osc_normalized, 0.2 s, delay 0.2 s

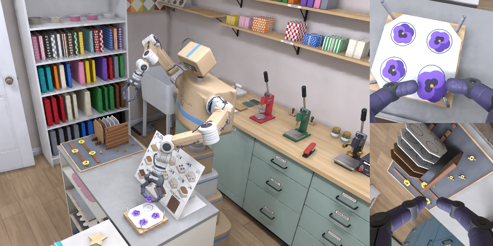R 419 -205 1192, 42 -8 -90, -68 63 -37, 12, tips 0 -14 146, 0 14 146. L 538 440 935, 42 19 -88, 41 -91 -1, 32, tips 0 25 131, 0 -23 130. Base. Camera 997 1561 2031, -44 -76 -48, -88 47 5

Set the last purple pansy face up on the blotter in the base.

[0.000, 0.000, 0.000, 0.000, 0.000, 0.000, 0.81, 0.000, 0.000, 0.000, 0.000, 0.000, 0.000, 0.006, 0.002, -0.022, 0.000, 0.000, 0.000, 0.73, 0.000, 0.012, 0.004, 0.000, -0.013, 0.006, 0.000, 0.000, 0.000]
